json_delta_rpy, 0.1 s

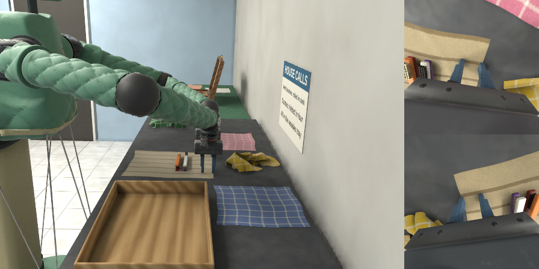R 748 -90 864, 0 0 -100, -100 0 0, 32. L 748 96 863, -1 0 -100, 100 0 -1, 32. Base. Camera 720 -1458 1431, 0 96 -29, 100 1 2

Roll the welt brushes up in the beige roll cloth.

{"left": {"position": {"x": -0.2, "y": -0.2, "z": -1.0}}}
